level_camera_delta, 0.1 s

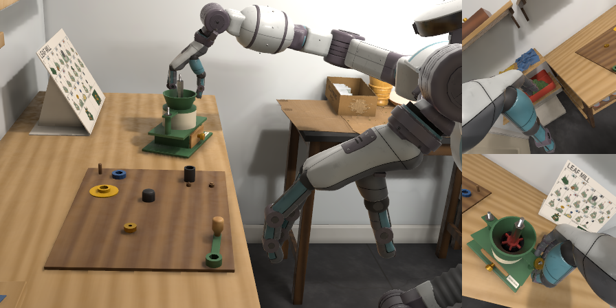R -106 527 1830, 20 98 -2, -98 20 5, 35, tips 22 31 153, 33 87 154, 9 86 154. L 146 375 652, 0 100 0, 100 0 4, 119, tips 21 13 152, 30 -130 154, 6 -130 154. Base. Camera 665, 2 37 93, 100 -5 0

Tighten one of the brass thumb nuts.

R503496501500477519501t500501500i500500500m500499500 L499500500500500500500 B500500500
